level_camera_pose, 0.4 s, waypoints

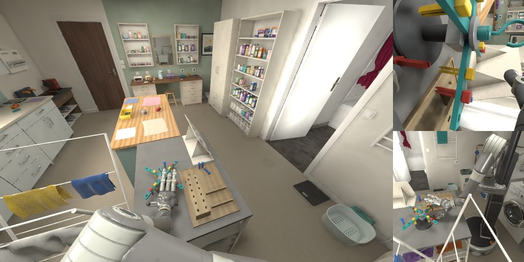R -172 768 471, -8 36 93, 9 -93 37, 150, tips 0 -93 172, 30 125 157, 0 80 178, -30 125 157. Base. Camera 1737, 0 58 81, 100 0 0
R457692368492536593509407537150t500500500i500500500m500500500r500500500 B500500500

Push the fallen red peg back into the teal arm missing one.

R457692368493535593509407536152t500502504m500508500
